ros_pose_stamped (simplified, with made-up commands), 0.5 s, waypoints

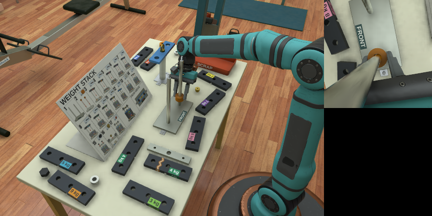R 562 237 69, -28 26 -93, 72 70 -2, 38. Base. Camera -282 629 914, 67 -24 -71, -34 -94 0
pose: {position: {x: 0.5623, y: 0.2369, z: 0.0687}, orientation: {x: -0.384, y: -0.903, z: -0.064, w: 0.183}}
gripper: {position: 0.0377}
base: {forward: 0.0000, left: 0.0000, turn_left: 0.000}

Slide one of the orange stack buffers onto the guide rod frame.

pose: {position: {x: 0.5628, y: 0.2367, z: 0.0325}, orientation: {x: -0.385, y: -0.903, z: -0.065, w: 0.181}}
gripper: {position: 0.0361}
base: {forward: -0.0002, left: 0.0001, turn_left: 0.000}
